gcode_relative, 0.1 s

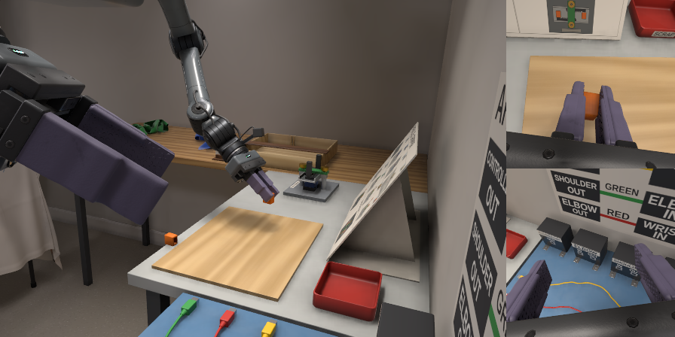R 374 -435 1178, 79 27 -55, 38 -92 9, 94. L 337 250 921, 73 -28 -62, -36 -93 0, 17. Base. Camera 506 -677 1263, -22 94 -28, 97 23 3

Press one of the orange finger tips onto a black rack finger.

T2 G91 G1 X5.7 Y23.1 Z5.5 A-0.1 B0.1 C0.7 S0.9
